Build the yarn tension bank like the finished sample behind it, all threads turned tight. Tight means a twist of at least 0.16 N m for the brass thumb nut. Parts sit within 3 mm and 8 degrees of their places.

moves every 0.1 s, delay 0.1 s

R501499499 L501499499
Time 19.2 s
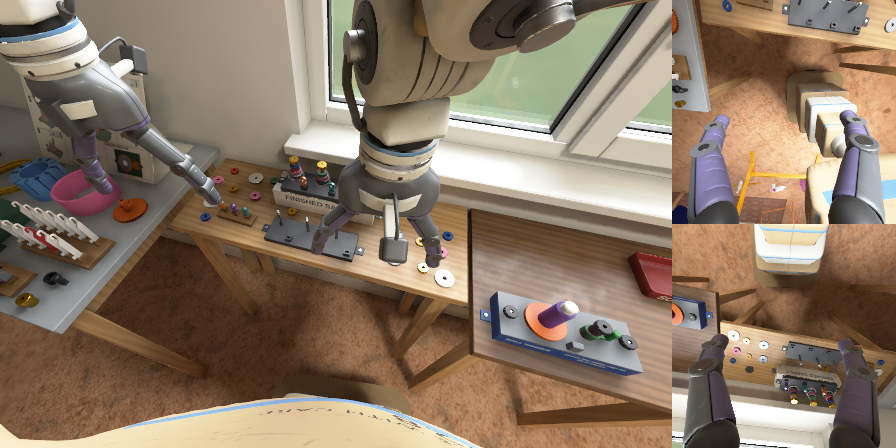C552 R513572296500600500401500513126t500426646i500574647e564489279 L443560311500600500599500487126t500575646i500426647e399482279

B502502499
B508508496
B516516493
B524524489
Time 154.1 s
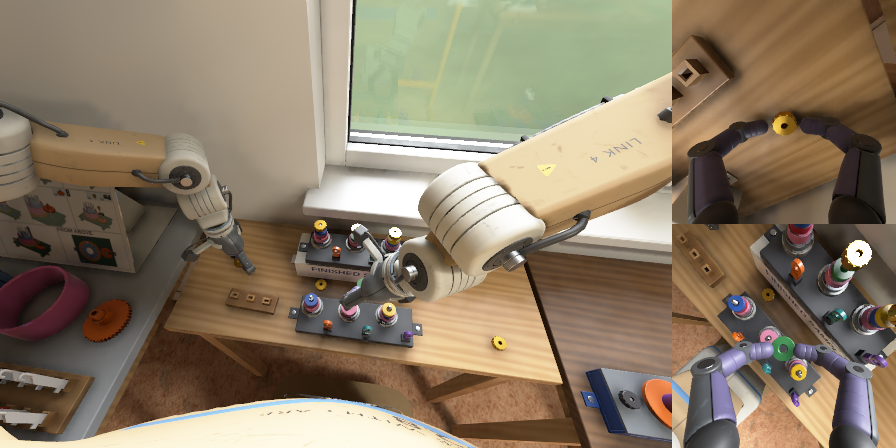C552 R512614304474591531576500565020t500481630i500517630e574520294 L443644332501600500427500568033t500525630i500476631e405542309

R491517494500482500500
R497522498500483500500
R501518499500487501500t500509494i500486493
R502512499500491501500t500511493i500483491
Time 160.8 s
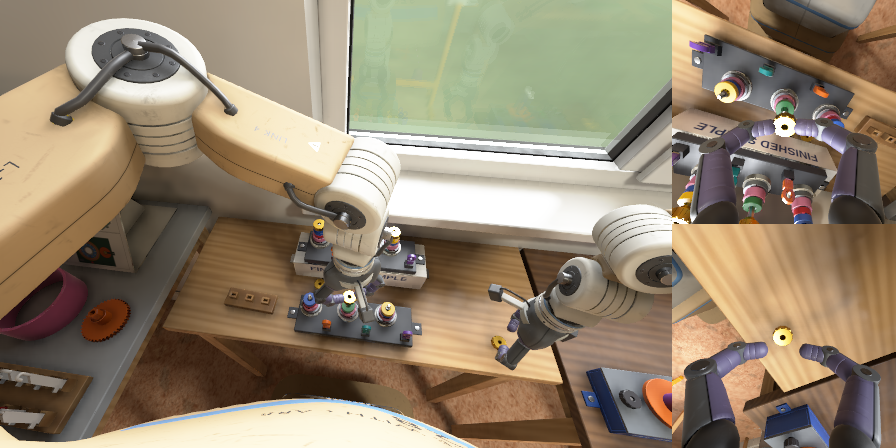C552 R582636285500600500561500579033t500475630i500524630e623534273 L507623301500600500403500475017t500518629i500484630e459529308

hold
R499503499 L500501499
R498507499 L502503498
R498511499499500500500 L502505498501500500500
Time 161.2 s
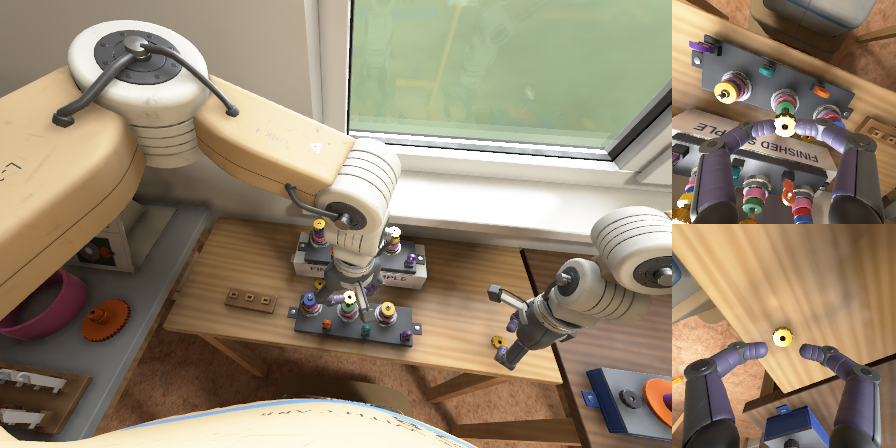C552 R582637285500600500561500579033t500475630i500524630e623534273 L507624301500600500403500475017t500518629i500484630e460529308

R499513499 L500506499
R499510498 L499506499
R499506499 L499505499
L499504499
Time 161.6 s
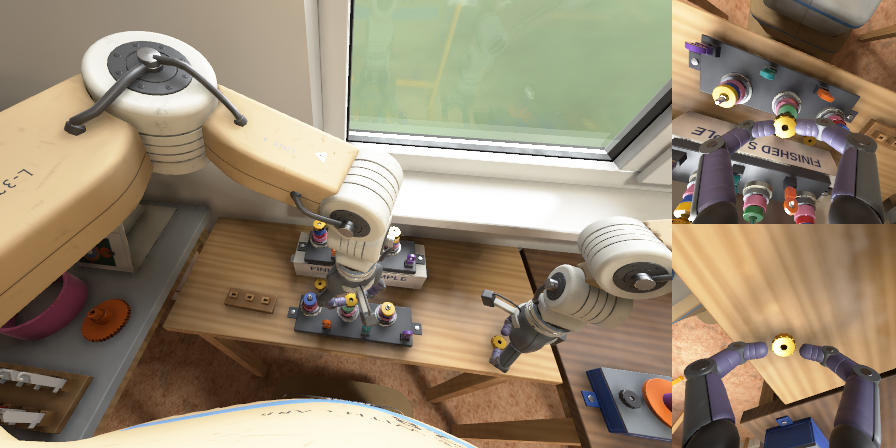C552 R582642285500600499561501579033t500475630i500524630e622538274 L508626301500600501403500474017t500519629i500485629e461531307

R499500500 Li500528481
hold
hold
L498503500500522500500
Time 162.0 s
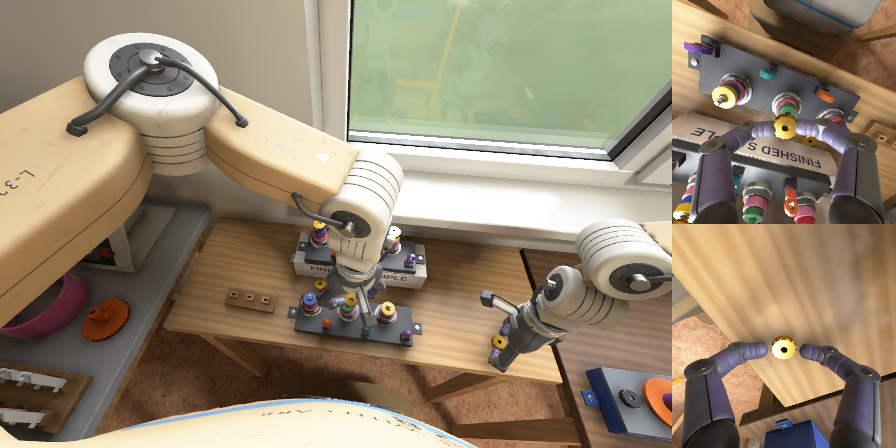C552 R582643285500600499561501579033t500475630i500524630e622539274 L508626301500600501403500474017t500519629i500485628e461531308

L498503500500544500500
L498503500500553500500e505491496
L498503500500553500500i500527483
L498503500500553500500
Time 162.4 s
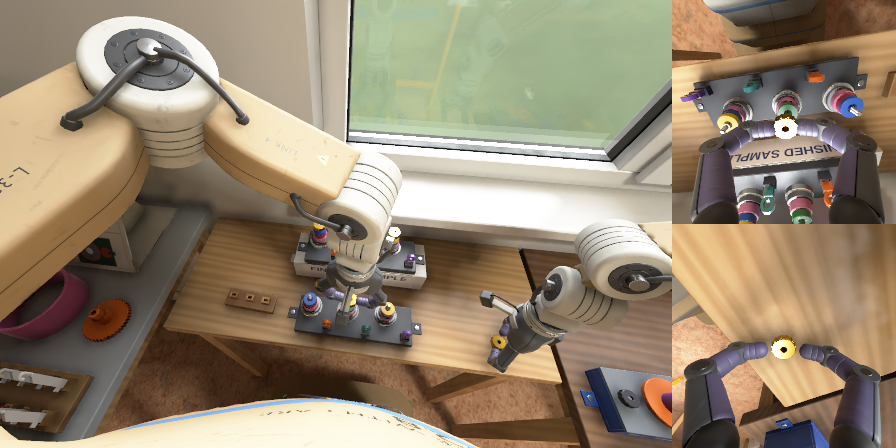C552 R582644286500600500562500579033t500475630i500524630e622540274 L508627301500600501406500533017t500519629i500485628e462529307

L498503500500554501500
L498502500500554501500e502497499
L498502500499554500500e500503500
L499499500500553500500t500481488e500501500
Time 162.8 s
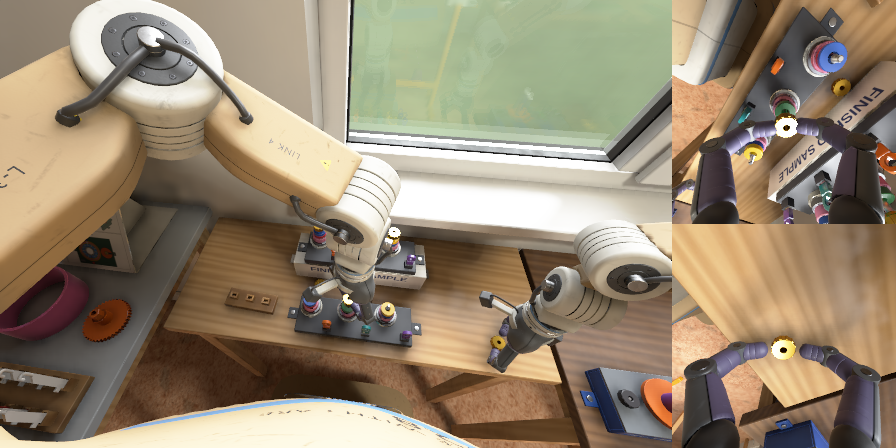C552 R582644285500600499561501579033t500475630i500524630e622539274 L507628301500600500457500590017t500520631i500486628e464525305

L499499500500553500500e499501501
L500499501500553500500
L500498501500553500500e500499500
L500498501501552500500e499502501
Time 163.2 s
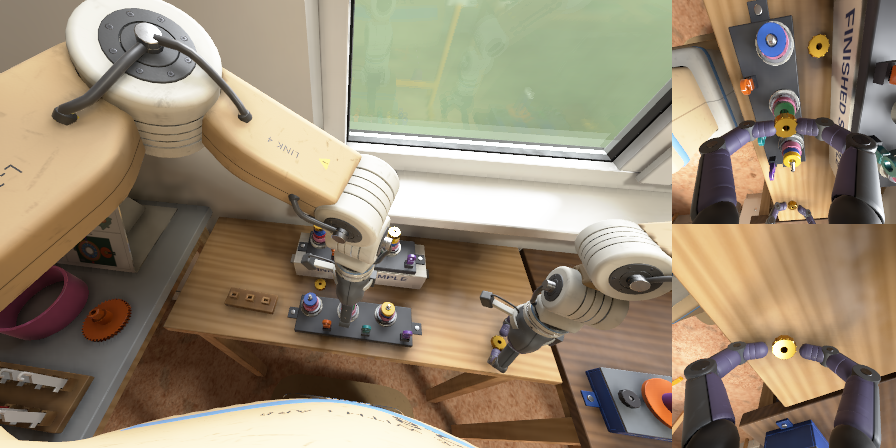C552 R582643285500600499561500579033t500475630i500524630e622539274 L507627301500600500542500591017t500519630i500485628e464525306

L501499502501552500500
L502498502500553500500e501501500
L502498502500552500500
L502499501500553499500e500501500
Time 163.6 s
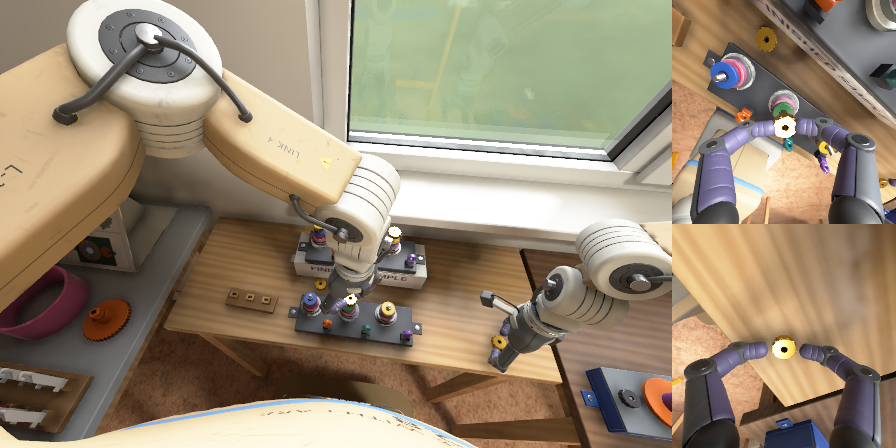C552 R582643286500600499562500579033t500475630i500524630e622539274 L507627301499600500590501544017t500518630i500484628e464525306

L503498501501553499500e499502501
L503498501500554500500e501502500
L504498500500553500500e504500498
L504498500500553500500e502499499
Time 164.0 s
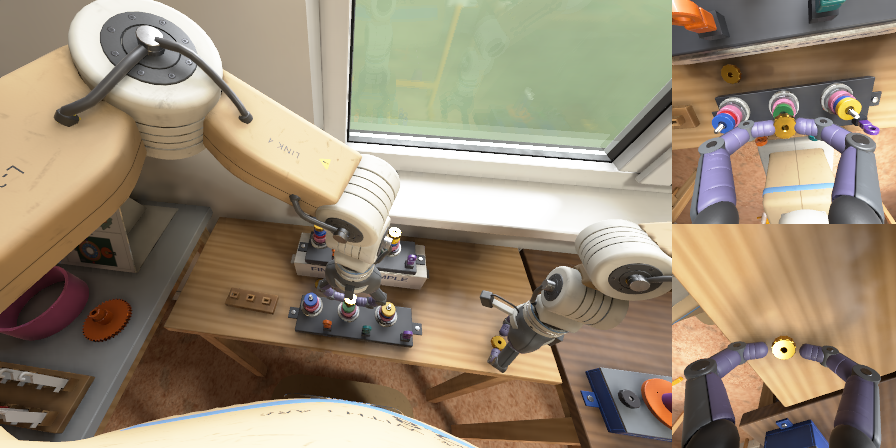C552 R582643285500600499562500579033t500475630i500524630e622539274 L507627301499600500595501468017t500518630i500484629e464525306

L504498499500552499500e500500500
L504498499500553499500e500500500
L504498498500554499500e502501499
L504498498500554500500t500482487i500528483e505496497
